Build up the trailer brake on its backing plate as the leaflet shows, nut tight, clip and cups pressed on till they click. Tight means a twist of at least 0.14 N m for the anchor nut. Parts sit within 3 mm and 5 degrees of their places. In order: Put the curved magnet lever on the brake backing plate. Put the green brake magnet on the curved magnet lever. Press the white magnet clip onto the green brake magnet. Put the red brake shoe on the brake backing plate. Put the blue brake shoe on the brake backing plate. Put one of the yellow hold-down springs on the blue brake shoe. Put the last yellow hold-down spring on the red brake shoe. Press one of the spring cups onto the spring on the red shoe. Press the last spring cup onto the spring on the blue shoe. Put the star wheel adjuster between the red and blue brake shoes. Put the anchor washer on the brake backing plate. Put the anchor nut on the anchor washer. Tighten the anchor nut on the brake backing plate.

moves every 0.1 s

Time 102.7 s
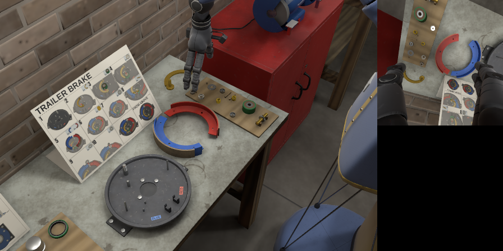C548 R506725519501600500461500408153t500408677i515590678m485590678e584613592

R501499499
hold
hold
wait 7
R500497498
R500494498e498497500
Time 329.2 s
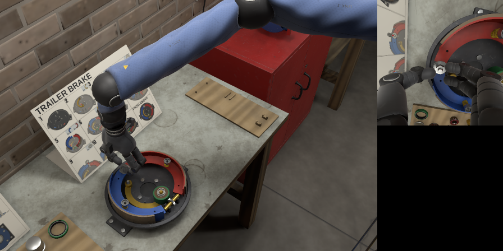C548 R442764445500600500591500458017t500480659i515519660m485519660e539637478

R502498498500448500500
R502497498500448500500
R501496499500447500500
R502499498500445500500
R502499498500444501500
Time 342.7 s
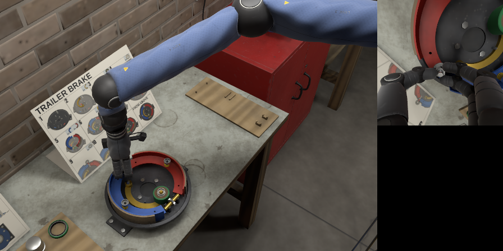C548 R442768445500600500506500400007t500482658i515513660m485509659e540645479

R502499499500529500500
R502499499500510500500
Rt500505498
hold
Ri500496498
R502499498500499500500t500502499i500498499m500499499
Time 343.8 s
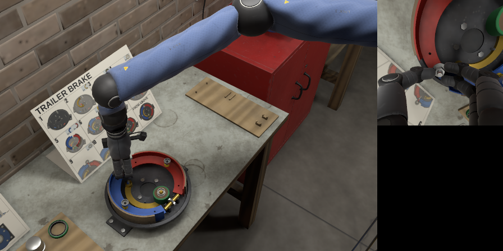C548 R443767445500600500516500401013t500479658i515517661m485513659e540645479

R500496499500450500500m500502500
R500498498500449501500t500501500
R501498498500449501500t500502500m500504500
R502498498500449500500e496485487
R501499498500449500500
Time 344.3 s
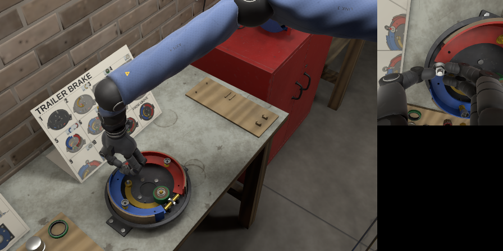C548 R443767445501600500594499467015t500480658i515518661m485517660e538635475

R501500498500449501500
R501501498500449501500
R502502499500453500500
R502500499500472500500
R501499498500491501500
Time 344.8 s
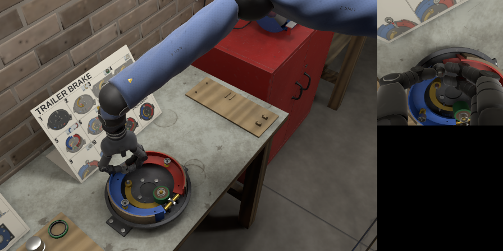C548 R443768445501600500591499541015t500480658i515518661m485517660e537627471

hold
R502498497500500500500
Rt500501501
Ri500495499m500496500
R501498497500501500500i500494499
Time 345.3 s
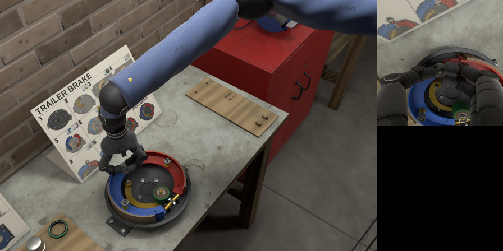C548 R443768445501600500591500541013t500480659i515516660m485516660e537627471

R502498497501502501500t500500499m500496501
R502499497501503501500t500500499i500495500m500496500
R501499497500503500500i500495500m500495500
R501499497500506500500i500495500m500495500
R501499497500513500500i500494499m500495500
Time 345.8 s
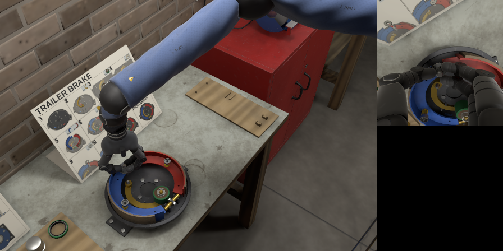C548 R443768445500600500594500533009t500480659i515511661m485510660e537627472

R500499497500529500500t500503499i500498498m500500499
R500500497500544500500t500505498i500497497m500499498
R500500498500551500500t500507497i500495496m500497497
R500499498500552500500i500494497
R501499498500553500500t500506498i500493497m500495498
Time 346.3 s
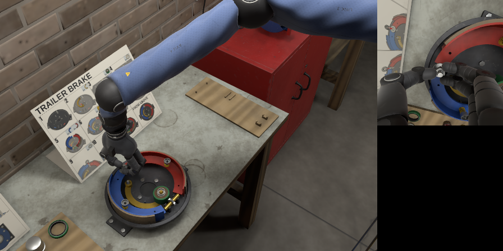C548 R443768445500600500587500451007t500482658i515512661m485510660e538636476

R501499498500552500500
R501499499500553500500
R501499499500552500500
R501499499500552500500e502519497
R502500499500548500500
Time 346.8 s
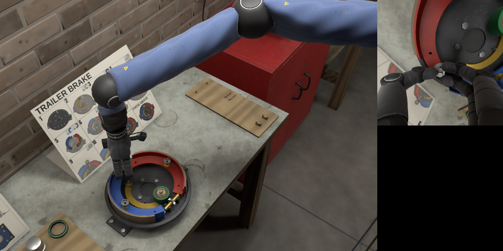C548 R443768445500600500507500400007t500482658i515512661m485510660e540646479

R502500499500531500500
hold
hold
hold
R501499499500499500500t500503499i500496498m500498499e497499493
R501498499500498500500t500499500i500499500m500499500e495495492
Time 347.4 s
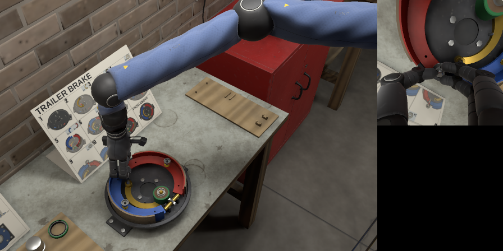C548 R443768445500600500490500400007t500482658i515512661m485510660e541648479

R501497499500493500500t500498500i500501500m500502500e495493492
R501497499500486500500t500497500i500503500m500503500
R501496499500472500500t500496500i500504500m500505500
R501495498500459500500i500504500e495486490
R500496498500456500500t500499500i500505500m500506500e495487488
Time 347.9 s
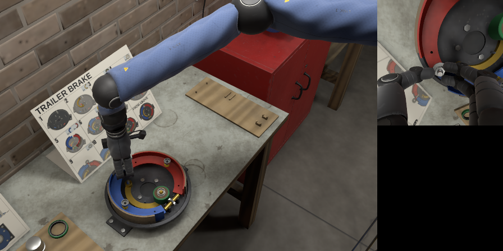C548 R442767445500600500532500405015t500477659i515515661m485514660e539641478

R500497498500458500500t500502500i500504499e496494489
R501499498501458500500t500503500i500502499
R501499498500455501500
R502499498500453501500
R502501498500452500500
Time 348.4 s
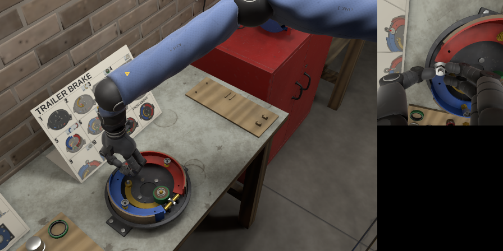C548 R442767445500600500593500463016t500480659i515519660m485518660e538634475

R502501497500451500500
R502501497500451501500
R502500499500463501500
R502499500500483500500
hold
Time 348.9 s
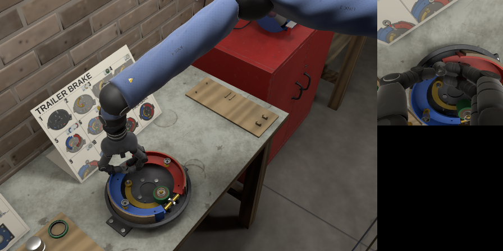C548 R443768444500600500594500534016t500480659i515519660m485518660e537627471

hold
R501499498
Rt500506500i500495500m500495500
R501498498501501501500
R501498498501502501500t500501500i500498500m500495500
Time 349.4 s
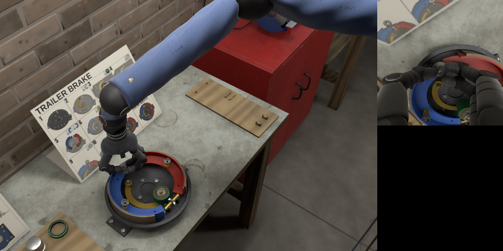C548 R443768444500600500594500533011t500482660i515517661m485514660e537627472

R501499499500502500500t500499499i500500499m500495500
R502499499500503500500m500495500
R501499499500504500500m500495500
R501499499500506500500t500502499i500498499m500499499
R501499499500509500500t500506498i500495498m500498498
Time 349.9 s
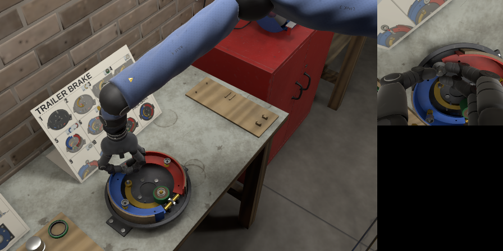C548 R443768444500600500597500524010t500481659i515517660m485509660e537628472

R501499499500519500500t500509495i500492496m500495496
R500499499500535500500t500505497i500495498m500498498
R500499500500545500500
R501498500500548500500t500505498i500495498m500501501
R502498500500549500500t500506497i500494497
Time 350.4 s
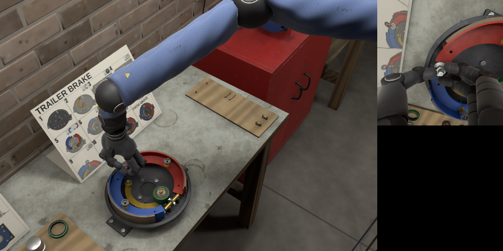C548 R442768444499600500588501452007t500483659i515516660m485507658e538636476

R502498500500549500500t500507496m500499500
R502499500500548500500t500508495i500493496m500498499
R503499500500548500500t500509495i500492496m500497499
R503498499500548500500t500509495e500517496
R503498499499548500500
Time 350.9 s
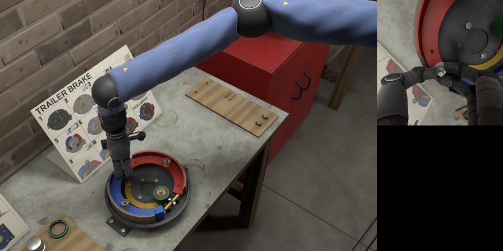C548 R442768445499600501522501403006t500483658i515516660m485506658e540646479

R503498499499536500500
R503498498500517500500
R503498497500504500500
hold
hold
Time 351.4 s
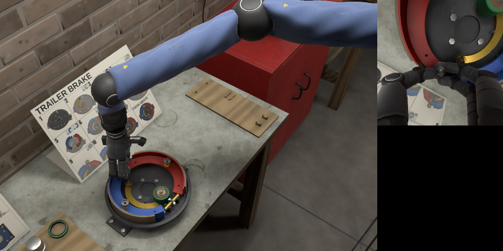C548 R442768446499600500489500401006t500483659i515516660m485506658e541649480

R501498499500500500500
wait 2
Ri500491495m500499500
R501498499500500500500
hold
Rt500511494i500489495m500498500
hold
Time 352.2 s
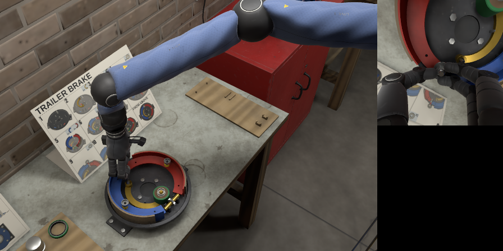C548 R442768446500600500488500401005t500484658i515517660m485505658e541649479

Rt500508496i500492496m500499500
R502499497500498500500t500502499i500497499
R503499496500495500500t500498500i500501500m500502500e495496492
R503498496500491500500t500497500i500502500m500504500e495490492
R503497497500484500500t500496500i500504500m500506501
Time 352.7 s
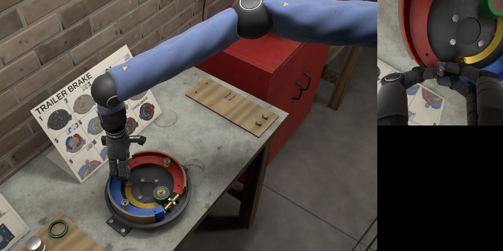C548 R442768445500600500495500400007t500482659i515518661m485504656e540646478

R503496497501469500500t500497499m500507501
R502496497501457500500t500497499m500505501
R501497498500456500500t500500499i500499500m500504501
R501497498500460500500t500501500m500507501
R501498498500458500500m500507502
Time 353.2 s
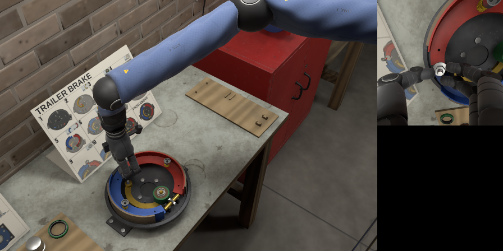C548 R442767445500600500563500422015t500479658i515520661m485512658e539639477

R501499498500454500500m500506502
R501498498500452501500i500499499
R502499498500451501500
R502501498500452500500
R502501498500452500500
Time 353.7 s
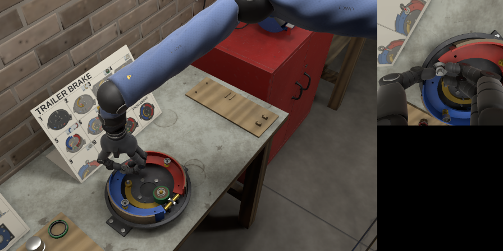C548 R443768444500600500600500503016t500480658i515519660m485518660e537630473

R502500499501464500500
R502499499500484500500
hold
R501499499500500501500
hold
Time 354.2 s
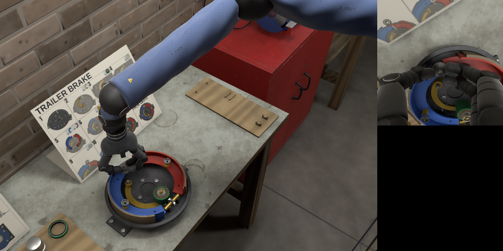C548 R443768445500600500594500535016t500480658i515519660m485518660e537627471

R501498498
R501498498500501500500i500495500m500495500
R501498498500502500500
R501498498501502500500i500495500
R501498499501502500500i500501500m500495500
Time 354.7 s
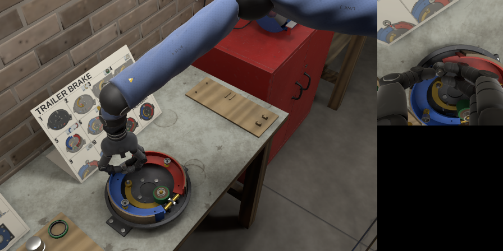C548 R443768444500600500594500533013t500480658i515516661m485514660e537627471

R501498499500503500500m500495500
R501499499500504500500
R501499499500506500500t500501500i500499499m500499500
R501499499500509500500t500505498i500496498m500498498
R501499499500521500500t500508497i500493497m500496498
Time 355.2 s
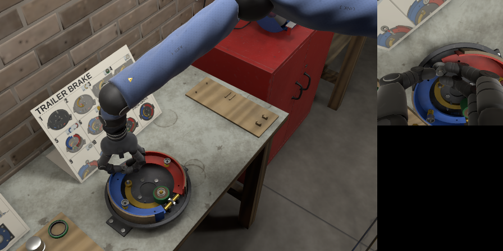C548 R443768444500600500597500523010t500481658i515516660m485509660e537629472

R500499499500537500500t500505498i500495498m500498498
R500499500500546500500
R501499500500548500500t500505498i500494498m500499500
R502499499500549500500t500505498i500493497m500498500
R502500499500549500500t500506497i500493496m500498499
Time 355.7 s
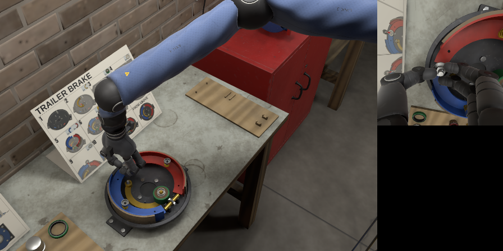C548 R442768445500600500582500443006t500482658i515516660m485506658e539638476

R502500500500548500500t500507496i500492496m500498499
R502500499500549500500t500508495i500491495m500498498
R502500499500549500500t500508496m500498499
R502500498500548500500t500509496i500490495m500497499e500517495
R502500498500535500500i500489495
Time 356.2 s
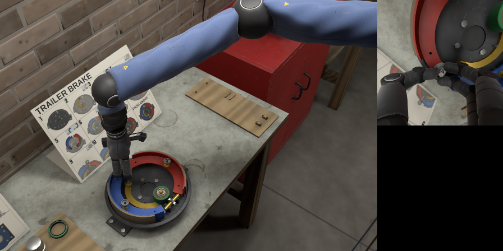C548 R442768446500600501503501400004t500483657i515515660m485504656e540647479

R501500498500515500500
hold
hold
R501499497499499500500t500506498i500492496m500499501
R501498497499497500500t500502499i500498499m500499500e497497494
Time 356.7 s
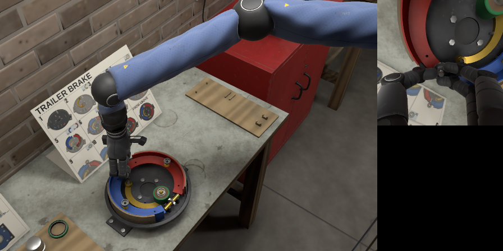C548 R442768446500600500489500401003t500484657i515515661m485503656e541648479

R501497497500492500500t500499500i500501500m500501500
R501497497500485500500t500498500i500503500m500503500
R501496497500471500500t500496500i500504500m500505500
R501496497500457500500t500496500i500504500m500505500
R501496498500451500500m500506501
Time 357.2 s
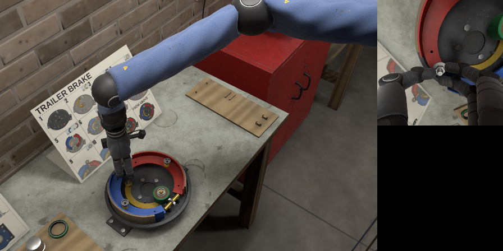C548 R442767445500600499533499406011t500480658i515519661m485507656e540643478

R501498498500451501500t500500501i500500499m500509502e494485490
R501498498500451501500m500509503
R502499498500451501500
R501500498500452501500m500504502
R502501498501450500500
